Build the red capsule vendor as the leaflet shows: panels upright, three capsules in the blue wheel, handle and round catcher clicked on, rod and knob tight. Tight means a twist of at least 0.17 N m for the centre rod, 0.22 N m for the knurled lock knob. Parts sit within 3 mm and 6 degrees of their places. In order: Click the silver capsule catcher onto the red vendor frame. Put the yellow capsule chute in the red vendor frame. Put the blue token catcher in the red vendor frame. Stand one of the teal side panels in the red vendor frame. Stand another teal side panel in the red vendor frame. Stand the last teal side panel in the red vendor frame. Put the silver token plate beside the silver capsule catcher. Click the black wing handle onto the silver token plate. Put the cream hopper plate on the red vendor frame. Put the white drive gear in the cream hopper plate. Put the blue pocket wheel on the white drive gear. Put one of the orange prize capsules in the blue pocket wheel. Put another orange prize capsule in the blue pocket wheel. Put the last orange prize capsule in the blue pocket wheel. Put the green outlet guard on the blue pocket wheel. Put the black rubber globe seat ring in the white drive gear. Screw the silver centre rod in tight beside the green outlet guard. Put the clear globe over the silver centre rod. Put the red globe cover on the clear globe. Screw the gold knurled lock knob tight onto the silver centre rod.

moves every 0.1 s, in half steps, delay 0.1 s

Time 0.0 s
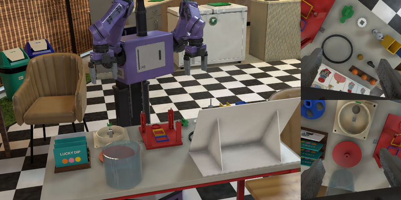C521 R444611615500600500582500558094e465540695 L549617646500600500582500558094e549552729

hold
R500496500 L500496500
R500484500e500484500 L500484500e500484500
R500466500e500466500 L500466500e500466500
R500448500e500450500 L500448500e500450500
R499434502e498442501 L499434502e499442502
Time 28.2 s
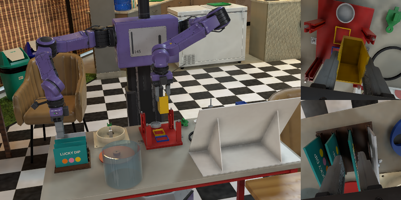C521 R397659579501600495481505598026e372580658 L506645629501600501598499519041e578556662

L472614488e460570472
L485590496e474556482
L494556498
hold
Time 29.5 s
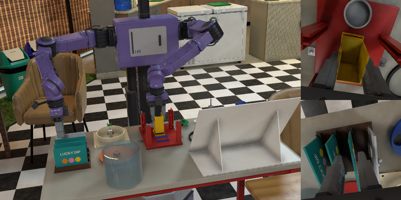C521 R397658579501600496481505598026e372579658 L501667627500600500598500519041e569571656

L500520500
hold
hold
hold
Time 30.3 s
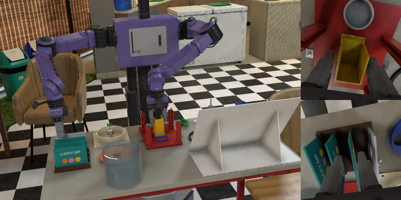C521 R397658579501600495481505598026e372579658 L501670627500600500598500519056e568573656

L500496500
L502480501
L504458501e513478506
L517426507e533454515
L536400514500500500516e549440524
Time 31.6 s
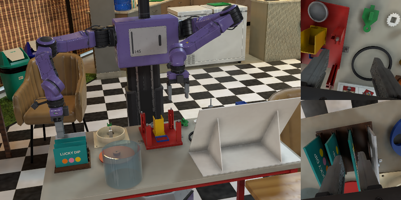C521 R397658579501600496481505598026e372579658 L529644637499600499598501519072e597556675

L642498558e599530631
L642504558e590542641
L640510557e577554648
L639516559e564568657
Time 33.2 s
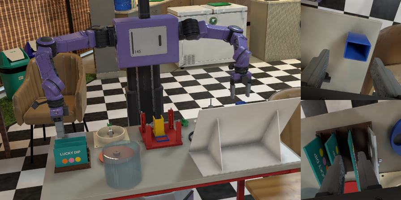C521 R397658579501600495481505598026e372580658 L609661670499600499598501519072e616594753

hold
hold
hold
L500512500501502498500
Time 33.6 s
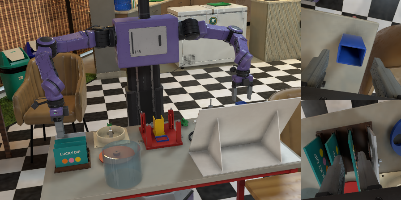C521 R397658579501600495481505598026e372580658 L611664671500600500598501519072e616594754

L500526500
L500542500
L501550502
L501548502
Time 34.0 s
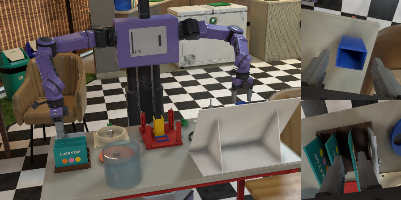C521 R397658579501600495481505598026e372580658 L611668671500600500598500518072e617594753

L502538501
L500524500
L500512500500500500500
hold
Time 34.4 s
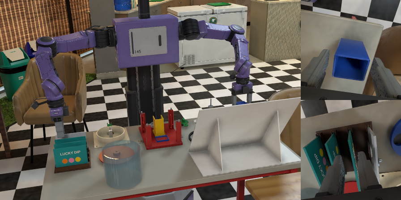C521 R397658579501600495481505598026e372580658 L611674671500600500598500518072e618593751

hold
hold
L500500500500500500460
L500500500500500500460
L500500500500500500460
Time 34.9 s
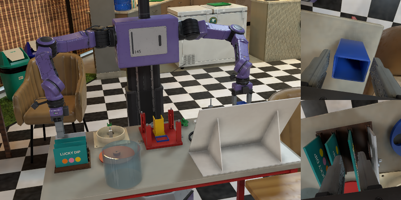C521 R397658579501600495481505598026e372580658 L611675671500600500598500518054e618593750

L500500500500500500490
L500500500500500500490
L500500500500500500490
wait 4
L498482499
L493460496
L471434484
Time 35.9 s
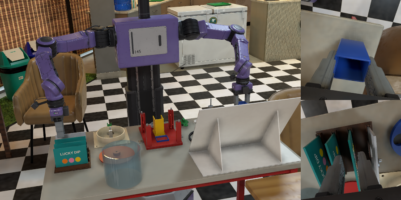C521 R397658579501600495481505598026e372580658 L611674671500600500598500518049e618593750

L445418468
L417416454
L400420443
L389428438
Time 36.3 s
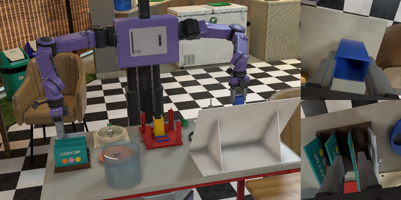C521 R397658579501600495481505598026e372580658 L604663667500600500598500519049e619590748

L383434434
L379442433
L377446433
L376450430
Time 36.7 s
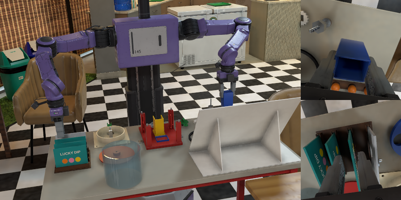C521 R397658579501600495481505598026e372580658 L587652657501600500598499518049e623577730

L374454430
L372458429
L370462429e432430363
L368468428e424444371
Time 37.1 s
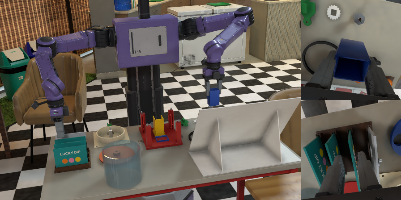C521 R397658579501600495481505598026e372580658 L568645646501600501598499518049e618562706

L368474428e414458376
L367478426e407468385
L367484426e401478392
L367492426e395490398
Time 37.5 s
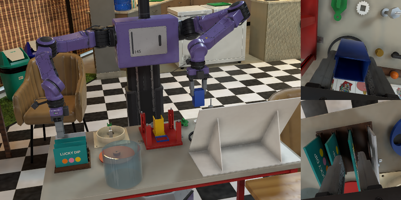C521 R397658579501600495481505598026e372579658 L548640635501600501598499518049e605553686

L367502426e391502406
L369514426e387514413
L373528427e385528420
L380550431e387546427
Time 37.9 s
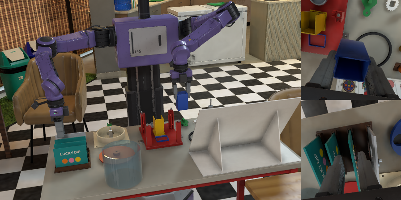C521 R397658579501600495481505598026e372579658 L527640623501600501598499518049e588553670

L391572437
L413596449
L434612461
L461606477e447574473
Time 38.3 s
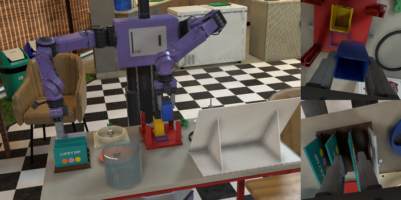C521 R397658579501600495481505598026e372579658 L510650613501600502598499518049e571561659

L481586486
L493554494
hold
hold
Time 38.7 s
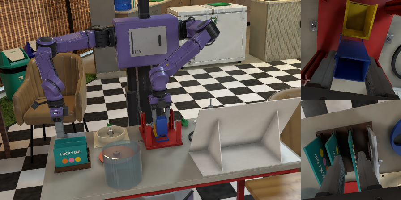C521 R397659579501600495481505598026e372579658 L504664611500600501598499518049e564570655

hold
hold
hold
R499512502499500502500 L502510499
R499524502 L501518498
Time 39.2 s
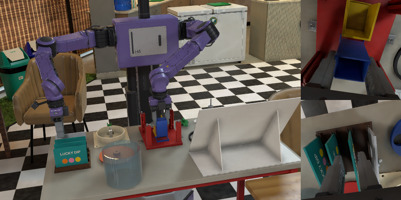C521 R397658579501600496481505598026e372579658 L504665610500600500598500518049e564571655

R499542502 L500524500498498501500
R499552502 L500524500
R500550500 L500524500
R500538500 L500520500500500500500
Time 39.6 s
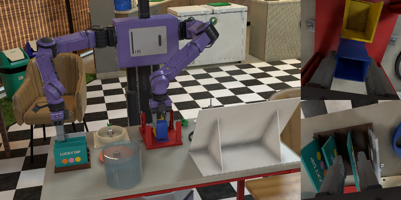C521 R397664579500600495481505598026e373581657 L504669610500600500598500519049e563573655

R500524500 L500514500
hold
hold
hold
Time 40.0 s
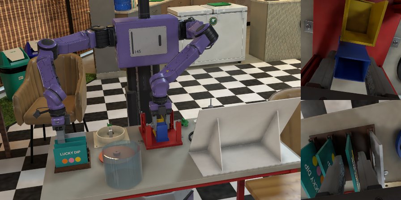C521 R397669579501600495481505598026e374582656 L504671610500600500598500519049e562574655

hold
R502500501500500500474
hold
hold
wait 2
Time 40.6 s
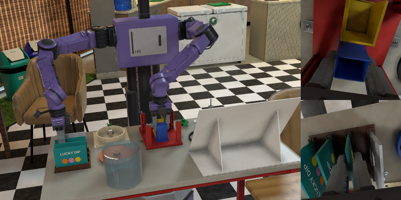C521 R397669579501600495481505598003e374582656 L504671610500600500598500519049e562574655

hold
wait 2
L502502501500500500515
hold
hold
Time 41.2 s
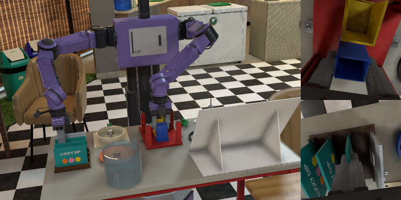C521 R397669579501600495481505598003e374582656 L504671610500600500598500519064e562574655

L500500500
R500488500 L500490500
R500468500 L500472500
R505438504500502500500 L513450504502500501500e525474507
R518408509500506500500 L537432510508500502500
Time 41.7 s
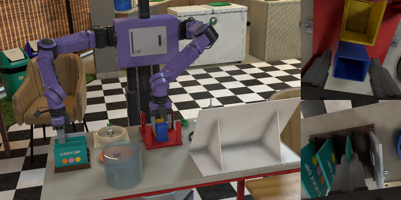C521 R397668579500600495481505598003e373581656 L505670610500600500598500519064e562573655

R543392518502514501500 L569434519513500504503
R572392530502526501500 L603450526520500503500e588474528
R599404540502536501500 L626472533526500505500e598488536
R616418547502542499500 L637488536528500506500e596502537
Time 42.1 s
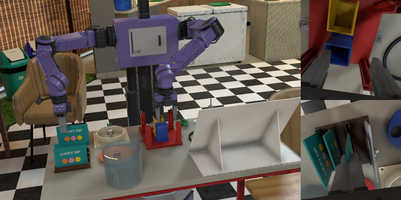C521 R402653581500600495487505599003e371577659 L513661612499600505598500519067e572568657

R625432551504546499500 L641498537529500506500e592508542
R630442555504548499500 L643502540530500504500e584516542
R633450558504550499500 L643508540530500504500
R638456557502550499500e536476460 L643510540530500504500
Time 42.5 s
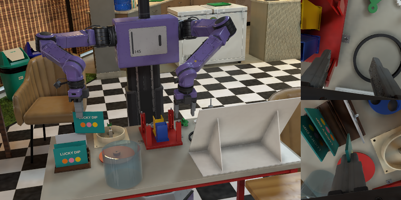C521 R421641589499600496511504599003e372573658 L534659618496598519598501519067e587568664

R640462557502552499500 L643514540530500504500
R642466558502552499500 L643516538529500506500e550522537
R642470558502552499500 L641520537529500506500e544528535
R641474560502552499500 L641522537529500506500e534534526
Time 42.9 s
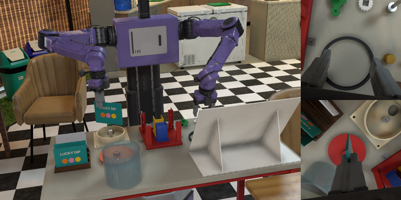C521 R442634597498600497538503592003e379568651 L556661624493594534598500519067e597571670

R641478560502552499500 L641526539528500504500e527534522
R641482560502552499500 L639530537528500504500
R642484558501552498500 L635536535528502504500
R642488558501552498500e607454457 L630542534526502503500
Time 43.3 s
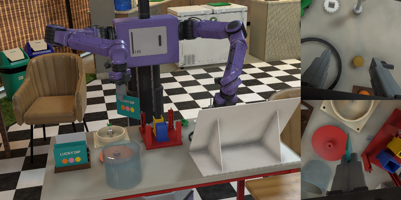C521 R465631607498600499563502578003e391562643 L579665630490587548598501520067e602576674

R642490558501552496500e614458463 L608550530522502504500
R644494558501552496500e619464469 L575552521514500502500
R644500558501552496500e625468477 L542546512508500500500
R642504558501552496500e631474484 L519530505
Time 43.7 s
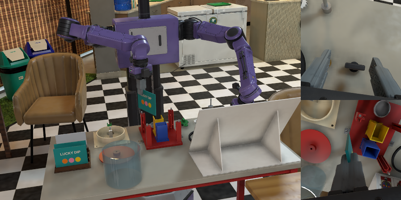C521 R487629616498600500582502557003e409554636 L597672634488580559598501519067e600584673

R640514557501552496500e633482491
R636526556501550496500e633494498
R616540547499542498500e616508499
R582550533499530498500e584520498
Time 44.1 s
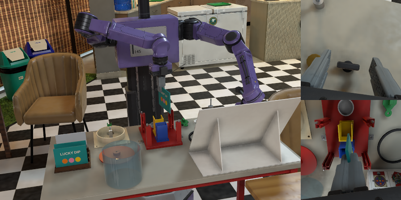C521 R509631625499600501595501532003e430551634 L599676635488579560598500519067e599587673

R545546517e549520497
R519532507e521514498
hold
R502504501501502498500
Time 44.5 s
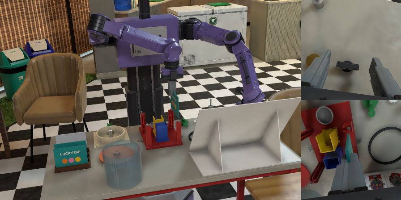C521 R519638629499600500598501520003e441553634 L599676635488579560598500519067e599587672

hold
hold
hold
R498508499
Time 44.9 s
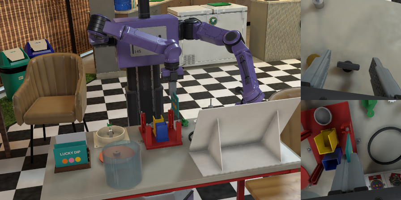C521 R520638629500600501598500519003e441554634 L599676635488579560598500519067e599587672

R498518499
R500524500
R500528500
R500544500
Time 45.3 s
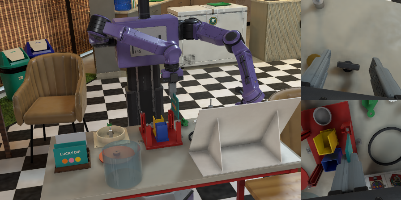C521 R519640629500600501598500519003e442554634 L599676635488579560598500519067e599587672

R500564500e513536491
R500584500e515546490
R500598500e518558488
R500598500e519558491
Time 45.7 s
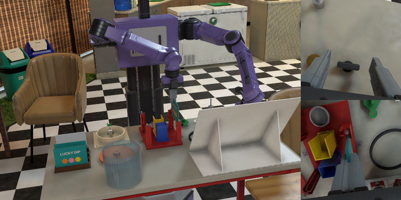C521 R519649629500600501598500519003e443559633 L599676635488579560598500519067e599587672

R500588500
R500566500
R500544500
R500524500
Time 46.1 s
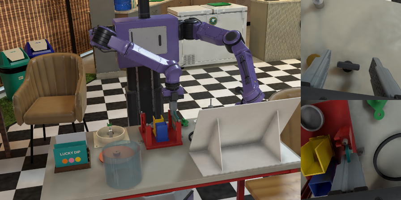C521 R519664629500600501598500519003e446567632 L599676635488579560598500519067e599587672

hold
hold
hold
R500502500500500500517
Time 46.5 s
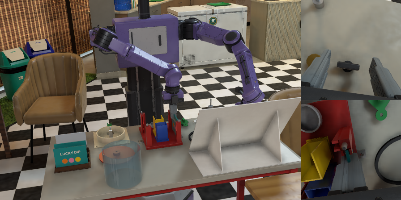C521 R519666629500600500598500519003e447569632 L599676635488579560598500519067e599587672

hold
hold
hold
R500488500
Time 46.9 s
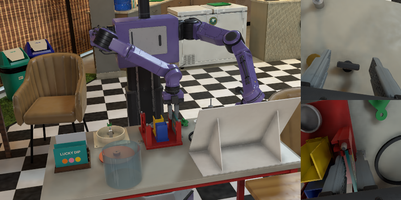C521 R520667629500600500598500519020e447569632 L599676635488579560598500519067e599587672

R500470500
R489446495500496500500e475470499
R469426485500488500500e449458498
R440420471500476500506e420456497
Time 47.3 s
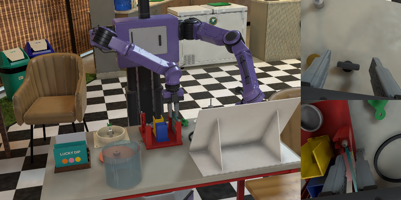C521 R519663629500600500598500519020e446567632 L599676635488579560598500519067e599587672

R408430456499466502500e397466496
R386446446499458502500e382480498
R374460438499454502500e374492505
R368470436499452502500e370500512
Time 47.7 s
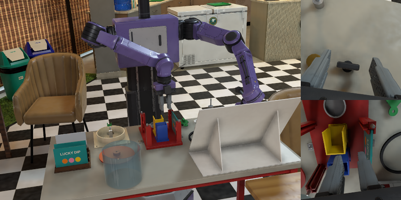C521 R508652623500600500594500534026e432561631 L599676635488579560598500519067e599587672

R366476436499450502500e379506518
R364482435499450504500e381510525
R362486435499450504500e386518531
R363490433499450504500e393522535
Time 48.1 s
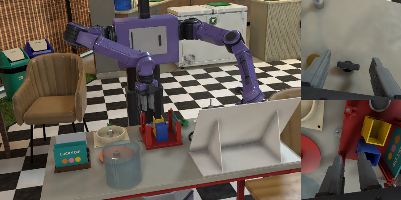C521 R487647613500600499582501557026e412561633 L599676635488579560598500519067e599587672

R363492433499450504500e400526539
R363496433499448504500
R363498433499448502500
R365498433499450502500
